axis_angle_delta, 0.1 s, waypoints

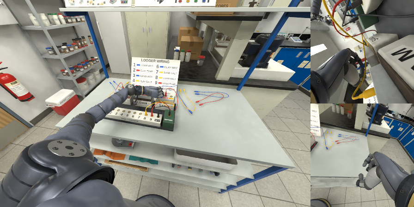R 499 -300 300, 0 35 -94, 100 0 0, 15, tips 17 26 106, 17 68 108, 6 44 74, -9 40 66, -22 39 60. L 671 321 134, 95 -20 -23, 20 98 -3, 0, tips 17 -36 106, 19 -56 108, 7 -45 63, -10 -43 56, -22 -41 51. Base. Head 31 42. Camera 121 42 570, 64 38 -67, 52 -86 0

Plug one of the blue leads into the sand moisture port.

right position: 0.0 0.0 0.0; rotation: -0.99 -0.09 -0.08 0.6; gripper: 1.6; thumb: 0.0 0.0 0.0; index: 0.1 0.1 0.0; middle: 0.0 0.0 0.0; ring: 0.0 0.1 0.0; little: 0.0 0.0 0.0
left position: 0.1 0.3 -1.4; rotation: 0.51 0.68 -0.53 0.3; gripper: 0.0; thumb: 0.4 -1.8 -1.1; index: 0.4 1.7 -1.1; middle: 0.0 0.0 0.0; ring: 0.0 0.0 0.0; little: 0.1 0.2 0.1
base: 0.0 0.0 0.0
head: -0.2 0.0
